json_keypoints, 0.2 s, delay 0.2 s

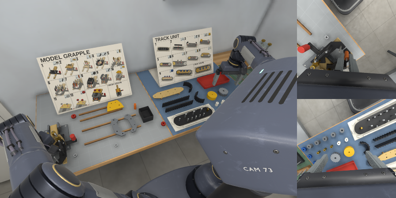R 410 -454 161, 0 0 -100, 34 94 0, 110. L 354 432 92, 0 0 -100, -71 71 0, 13. Base. Camera -43 204 749, 61 -29 -73, -39 -92 4
{"right": {"points": [409.9, -454.0, 281.4, 387.8, -514.7, 161.1, 432.4, -392.6, 161.6]}, "left": {"points": [353.6, 432.0, 211.7, 342.4, 443.9, 91.7, 365.4, 420.8, 91.7]}, "base": [0.0, 0.0, 0.000]}

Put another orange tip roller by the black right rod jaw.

{"right": {"points": [410.4, -453.9, 281.5, 388.3, -514.5, 161.2, 432.9, -392.3, 161.8]}, "left": {"points": [354.3, 432.7, 221.9, 337.7, 449.9, 101.9, 371.3, 416.1, 101.9]}, "base": [0.0, -0.2, 0.000]}
